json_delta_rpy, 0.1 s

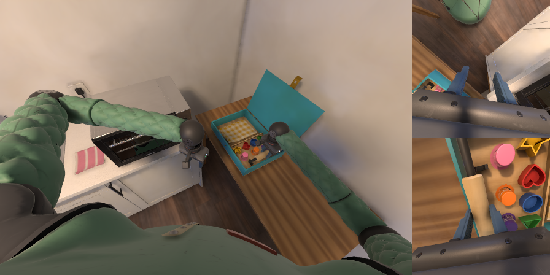R 647 -240 107, -1 0 -100, 79 61 -1, 33. L 442 121 263, 0 0 -100, 30 96 0, 50. Base. Camera 137 14 872, 59 11 -80, 18 -98 0

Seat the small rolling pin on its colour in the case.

{"right": {"position": {"x": 1.6, "y": 1.2, "z": -7.0}, "grip": 0.21}}
